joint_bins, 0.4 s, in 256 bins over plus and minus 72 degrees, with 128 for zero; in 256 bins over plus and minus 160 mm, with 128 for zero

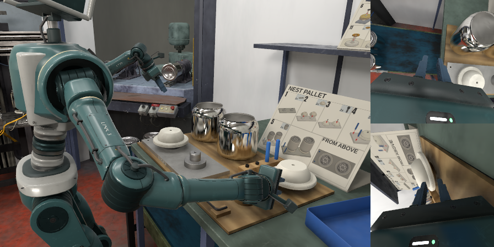R joints 5 64 -17 82 -49 23 17, 550 -451 54, 86 35 -38, -35 -14 -93, 27. L joints 55 56 -38 118 -120 94 39, 502 270 218, 52 -6 -85, -11 -99 1, 24. Torso joints 457. Base. Camera -56 -995 497, 45 84 -31, 88 -47 0

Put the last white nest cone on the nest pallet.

140 122 119 121 123 129 130 62 128 128 128 128 128 128 128 55 128 128 128 128
